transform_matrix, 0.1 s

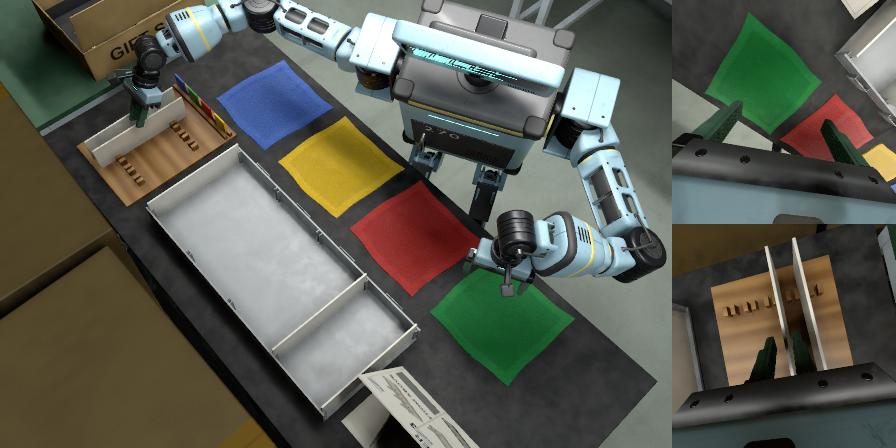R 295 -850 97, 42 -21 -88, -46 -89 0, 23. L 469 171 207, 0 0 -100, 0 -100 0, 110. Base. Camera 1140 69 1479, -46 -18 -87, -36 93 0
right matrix: 0.782 -0.463 0.418 0.295 -0.411 -0.886 -0.214 -0.850 0.469 -0.004 -0.883 0.097; gripper: 0.023
left matrix: 1.000 0.002 0.002 0.469 0.002 -1.000 0.000 0.171 0.002 0.000 -1.000 0.207; gripper: 0.110
base: 0.000 0.000 0.000

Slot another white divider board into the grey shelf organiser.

right matrix: 0.781 -0.465 0.416 0.294 -0.411 -0.885 -0.218 -0.850 0.470 -0.001 -0.883 0.074
left matrix: 1.000 0.002 0.001 0.469 0.002 -1.000 0.000 0.171 0.001 0.000 -1.000 0.207
